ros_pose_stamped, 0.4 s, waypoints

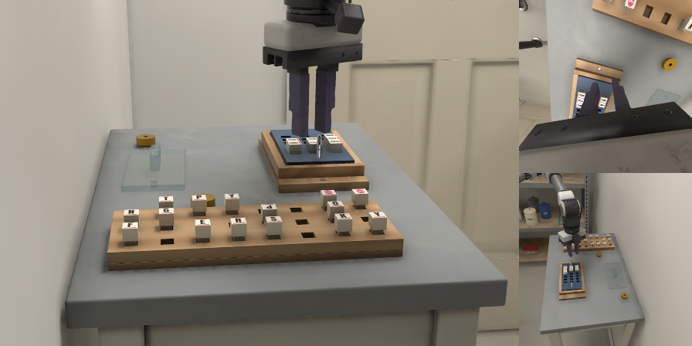R 569 -233 941, 0 -1 -100, 99 13 0, 24. Base. Camera 1052 552 1168, -44 -84 -30, -88 47 0
pose: {position: {x: 0.5689, y: -0.2334, z: 0.9411}, orientation: {x: 0.658, y: 0.753, z: -0.002, w: 0.004}}
gripper: {position: 0.0240}
base: {forward: 0.0000, left: 0.0000, turn_left: 0.000}

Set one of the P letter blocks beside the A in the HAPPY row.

pose: {position: {x: 0.6367, y: -0.1690, z: 0.9407}, orientation: {x: 0.405, y: 0.914, z: -0.002, w: 0.003}}
base: {forward: -0.0003, left: -0.0001, turn_left: 0.000}
